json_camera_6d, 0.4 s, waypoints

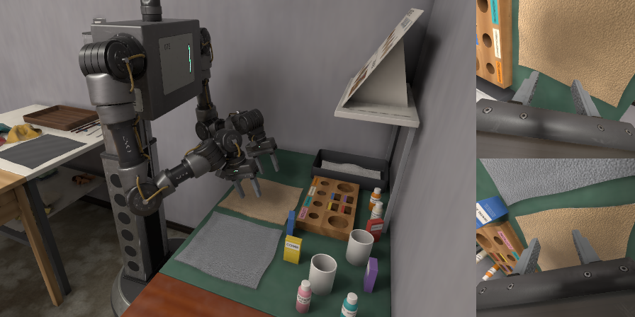R 41 121 1068, 36 87 35, -84 13 53, 55. L 123 43 1225, 35 90 26, -83 18 52, 55. Base. Camera 668, 1 -89 -45
{"right": {"position": [0.041, 0.121, 1.068], "rotation": [-0.412, 0.479, -0.775, -0.839, 0.133, 0.528], "gripper": 0.055}, "left": {"position": [0.123, 0.043, 1.225], "rotation": [-0.426, 0.399, -0.812, -0.832, 0.179, 0.525], "gripper": 0.055}, "base": [0.000, 0.000, 0.000]}

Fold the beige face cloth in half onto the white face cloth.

{"right": {"position": [0.049, 0.174, 1.094], "rotation": [-0.423, 0.409, -0.808, -0.906, -0.199, 0.374], "gripper": 0.055}, "left": {"position": [0.131, 0.097, 1.249], "rotation": [-0.428, 0.403, -0.809, -0.904, -0.202, 0.378], "gripper": 0.055}, "base": [0.000, 0.000, 0.000]}
